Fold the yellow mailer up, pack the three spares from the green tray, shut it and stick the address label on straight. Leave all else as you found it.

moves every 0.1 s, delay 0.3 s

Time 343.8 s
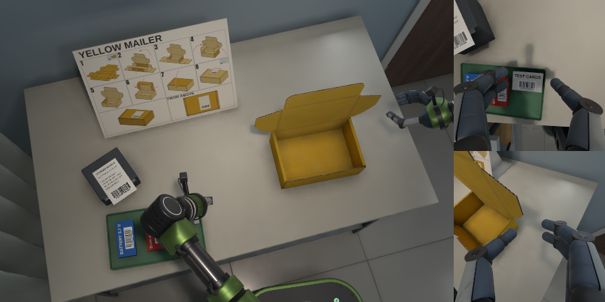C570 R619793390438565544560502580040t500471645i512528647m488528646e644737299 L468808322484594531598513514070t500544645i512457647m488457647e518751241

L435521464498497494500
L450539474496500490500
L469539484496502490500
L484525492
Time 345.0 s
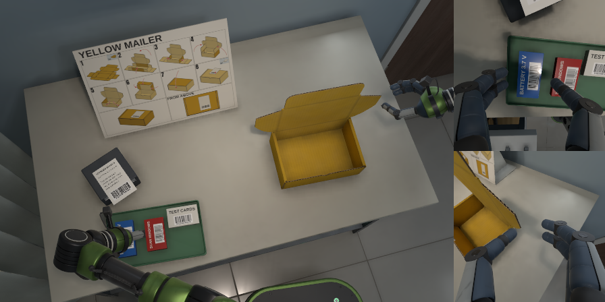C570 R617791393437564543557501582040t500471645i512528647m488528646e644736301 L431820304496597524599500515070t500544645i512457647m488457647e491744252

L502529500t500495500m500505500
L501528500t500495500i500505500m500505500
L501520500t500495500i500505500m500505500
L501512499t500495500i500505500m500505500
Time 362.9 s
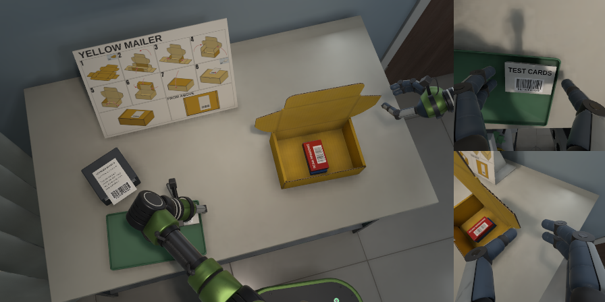C570 R617791393437564543557501582040t500471645i512528647m488528646e644736301 L470829321498599512599500515108t500563645i512438646m488438647e510749251

L479499496
L483499496
L489499498
L499500499
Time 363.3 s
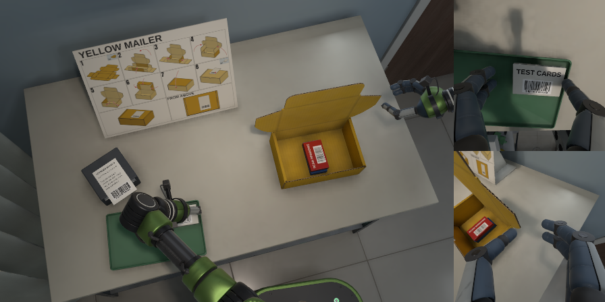C570 R617791393437564543557501582040t500471645i512528647m488528646e644736301 L465830320499599513599499515109t500564645i512438646m488438647e507748252

L506500500
L508503500
L507506500
hold
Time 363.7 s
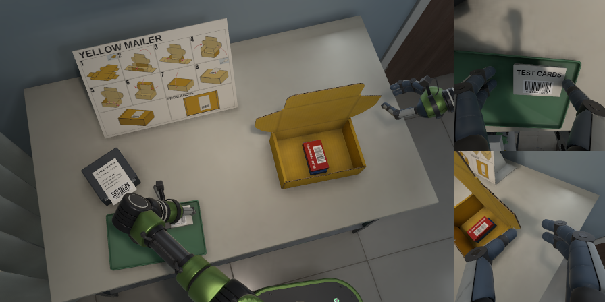C570 R617791393437564543557501582040t500471645i512528647m488528646e644736301 L463830320499599512599500515109t500564645i512438646m488438647e506748253

hold
L501501499
hold
L501500499
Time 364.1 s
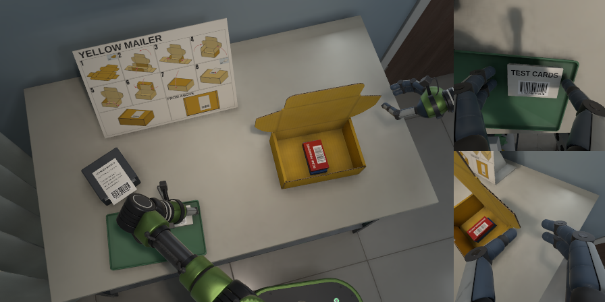C570 R617791393437564543557501582040t500471645i512528647m488528646e644736301 L465831320498599512599500515109t500564645i512438646m488438647e507748253

hold
hold
hold
L501499499
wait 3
Lt500495500i500505500m500503500
L500500499m500504500
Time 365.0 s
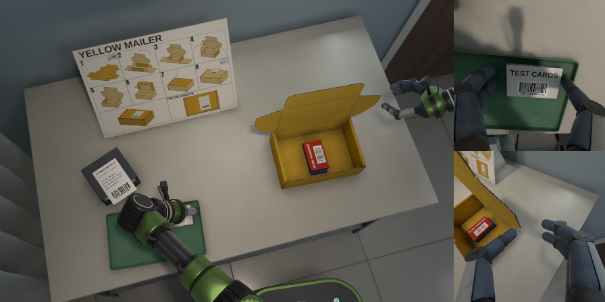C570 R617791393437564543557501582040t500471645i512528647m488528646e644736301 L465832320498599512599500515109t500564645i512438646m488438647e507748253

Lt500495500i500506500m500504500
Lt500495500i500506500m500504500
Lt500494500i500506500m500505500
Lt500494500i500506500m500505500
Lt500494500i500506500m500505500
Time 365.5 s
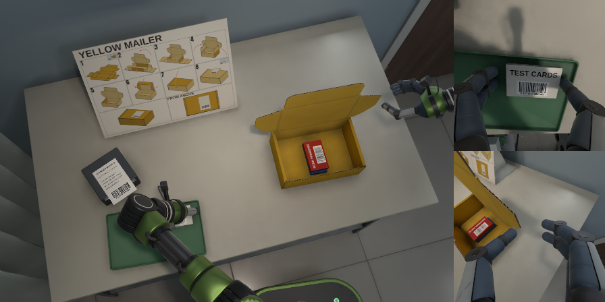C570 R617791393437564543557501582040t500471645i512528647m488528646e644736301 L465832320498599512599500515099t500558645i512444646m488441647e507748253

Lt500494500i500506500m500505500
Lt500499500i500501500m500506500
Lm500506500
Lm500506500
Lm500506500
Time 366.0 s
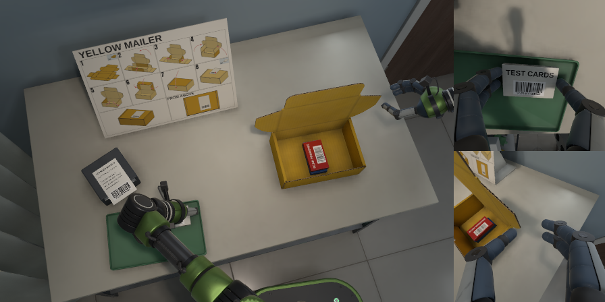C570 R617791393437564543557501582040t500471645i512528647m488528646e644736301 L465832320498599512599500515087t500552645i512449646m488446646e507748253

Lm500506500
Lt500499500m500501500
Lt500493501i500505501m500505501
Lt500487501i500509501m500508501
Lt500484500i500512501m500512501
Li500512500
Lm500513500
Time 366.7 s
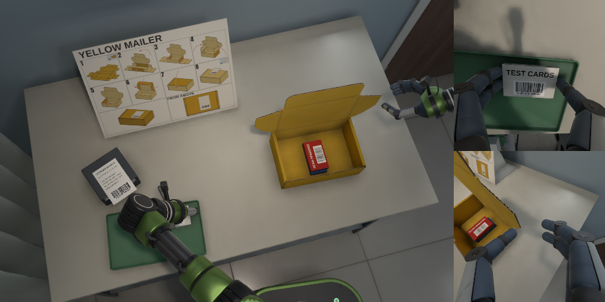C570 R617791393437564543557501582040t500471645i512528647m488528646e644736301 L465832320498599512599500515085t500552645i512450646m488450646e507748253

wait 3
L501498499
L501484499
L501466500500500500500
L504443502499500502500
L511431506498500503500
L529437517498500504500
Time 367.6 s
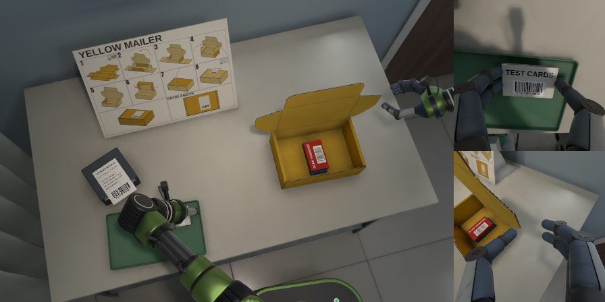C570 R617791393437564543557501582040t500471645i512528647m488528646e644736301 L465830320498599512599500515083t500550646i512450647m488450646e508749252

L548452528498499504500
L564473538498499503500
L572486543499499503500
L575495545500499502500
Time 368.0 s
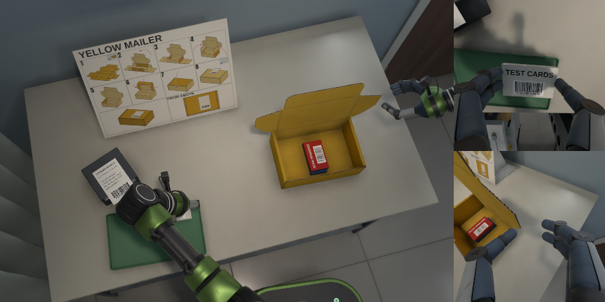C570 R617791393437564543557501582040t500471645i512528647m488528646e644736301 L470810323495599511599504515083t500550646i512450647m488450646e513750249

L577498545
L577499546501499501500
L577499545501499500500
L577499544502499499500
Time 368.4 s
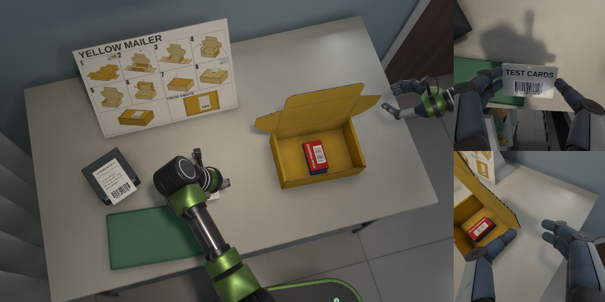C570 R617791393437564543557501582040t500471645i512528647m488528646e644736301 L492805336490599509598508516083t500550646i512450647m488450646e518750250

L578499542
L581501536502499497500
L583502531503499497500
L585502525503499496500
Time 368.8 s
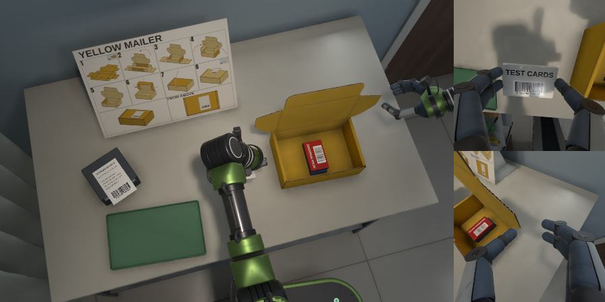C570 R617791393437564543557501582040t500471645i512528647m488528646e644736301 L517805350490599509598509517083t500550646i512450647m488450646e521749257

L586503521502499495500
L587503519502499494500
L582503517501499494500
L560502512
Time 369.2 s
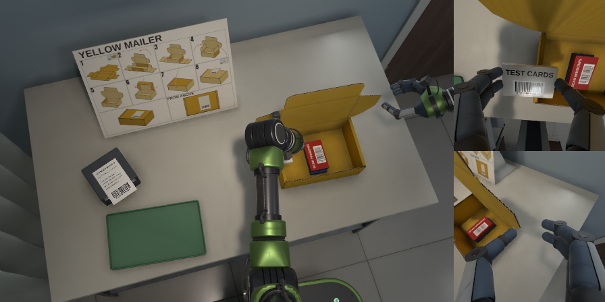C570 R617791393437564543557501582040t500471645i512528647m488528646e644736301 L543806360492599511598506519083t500550646i512450647m488450646e526747264

L534500506501500497500
hold
hold
L499500499
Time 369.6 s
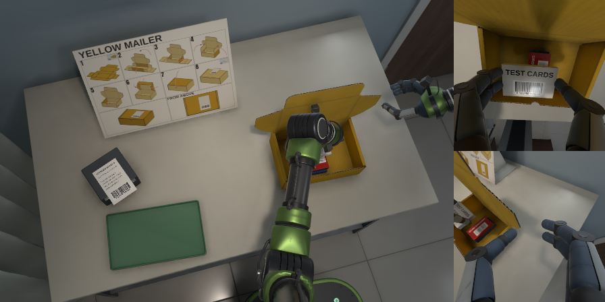C570 R617791393437564543557501582040t500471645i512528647m488528646e644736301 L568807364497599511598501519083t500550646i512450647m488450646e532744270

hold
hold
L499513500
L500526499
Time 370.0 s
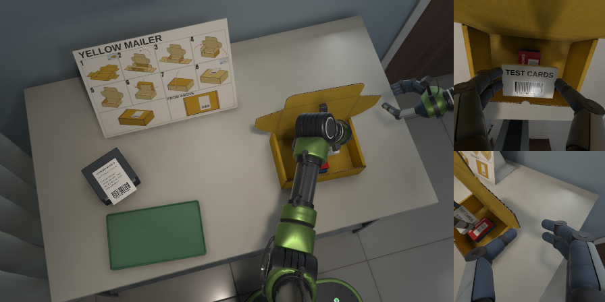C570 R617791393437564543557501582040t500471645i512528647m488528646e644736301 L569807364498599512598500519083t500550646i512450647m488450646e532744270

L499537499
L499539498
L499532499
L499523499
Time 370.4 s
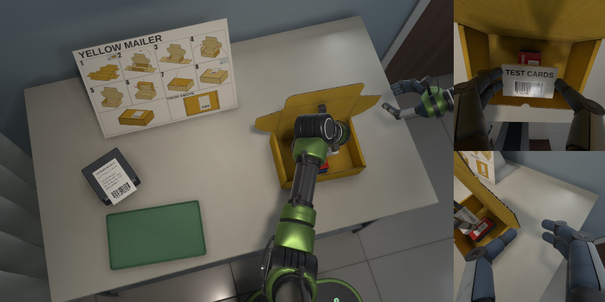C570 R617791393437564543557501582040t500471645i512528647m488528646e644736301 L569812365498599512598500519083t500550646i512450647m488450646e533744272

L500512499
hold
hold
hold
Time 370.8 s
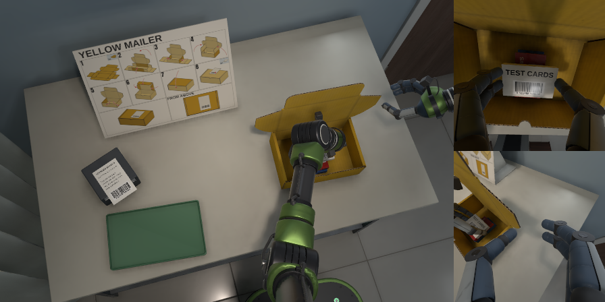C570 R617791393437564543557501582040t500471645i512528647m488528646e644736301 L569822365498599512598500519083t500550646i512450647m488450646e533743274

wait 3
L498499498
hold
hold
L499499499
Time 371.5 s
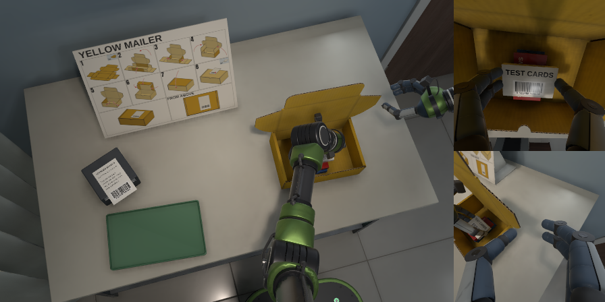C570 R617791393437564543557501582040t500471645i512528647m488528646e644736301 L569823365498599512598500519083t500550646i512450647m488450646e533743274

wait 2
L499500499t500493500i500506500m500506500
Lt500499500i500500501m500500501
Lt500501500i500498500m500498500
L499496499t500503500i500497500m500497500
L498484498t500504500i500497500m500497500
L496470498t500507500i500494500m500494500
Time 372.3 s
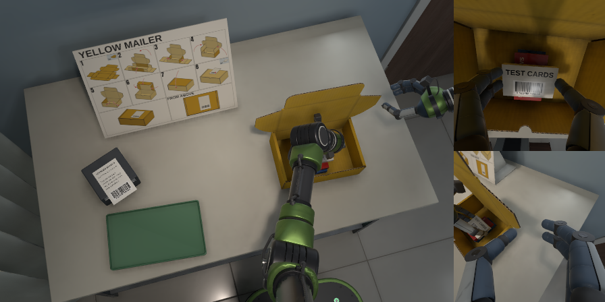C570 R617791393437564543557501582040t500471645i512528647m488528646e644736301 L569823365498599512598500519085t500551645i512449647m488449647e533743274

L494460497i500495500
L494457497
L495468498
hold
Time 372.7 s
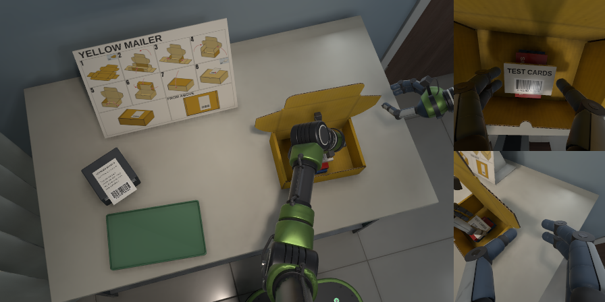C570 R617791393437564543557501582040t500471645i512528647m488528646e644736301 L568818364498599512598500519095t500556646i512444647m488445647e532744271

L498493499
hold
hold
hold
